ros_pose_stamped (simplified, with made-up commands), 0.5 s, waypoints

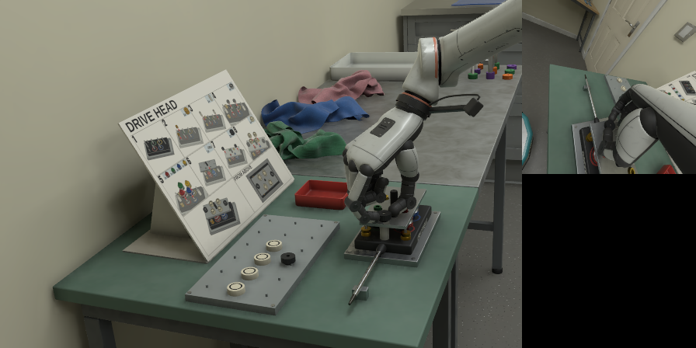R 413 -277 67, -1 0 -100, 86 52 -1, 6, tips 25 49 153, 25 91 156, 9 62 103, -14 58 91, -30 56 83. Base. Camera 444 875 599, 15 -93 -35, -99 -12 -9
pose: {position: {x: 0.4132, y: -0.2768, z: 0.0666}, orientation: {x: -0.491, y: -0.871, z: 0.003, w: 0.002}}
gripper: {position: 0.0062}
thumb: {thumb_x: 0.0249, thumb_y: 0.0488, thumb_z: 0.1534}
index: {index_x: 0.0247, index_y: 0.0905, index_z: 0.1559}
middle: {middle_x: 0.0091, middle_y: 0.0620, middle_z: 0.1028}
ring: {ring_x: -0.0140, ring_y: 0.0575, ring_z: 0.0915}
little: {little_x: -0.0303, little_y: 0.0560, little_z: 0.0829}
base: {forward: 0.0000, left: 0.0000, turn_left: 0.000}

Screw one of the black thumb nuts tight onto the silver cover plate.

pose: {position: {x: 0.4167, y: -0.2752, z: 0.0666}, orientation: {x: -0.536, y: -0.844, z: 0.002, w: 0.001}}
gripper: {position: 0.0000}
thumb: {thumb_x: 0.0269, thumb_y: 0.0667, thumb_z: 0.1450}
index: {index_x: 0.0283, index_y: 0.0712, index_z: 0.1464}
middle: {middle_x: 0.0091, middle_y: 0.0618, middle_z: 0.0941}
ring: {ring_x: -0.0138, ring_y: 0.0583, ring_z: 0.0838}
little: {little_x: -0.0294, little_y: 0.0578, little_z: 0.0764}
